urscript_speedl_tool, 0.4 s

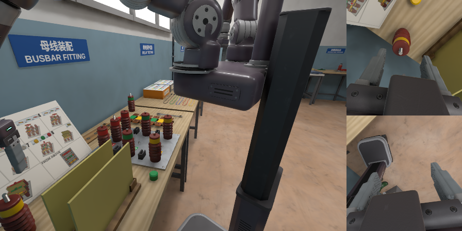R 304 68 1100, 0 100 0, 64 0 77, 94. L -423 283 319, 0 100 1, 98 0 22, 65. Base. Camera 1351, 0 39 92, 100 -1 0

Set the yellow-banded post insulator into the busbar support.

speedl(in_tool([0.000, -0.001, 0.000, 0.00, 0.00, 0.00]), a=5) # right
rq_move(0) # right
speedl(in_tool([-0.042, -0.020, 0.076, 0.00, 0.00, -0.08]), a=5) # left
rq_move(78) # left
set_base([0.000, 0.000, 0.000])
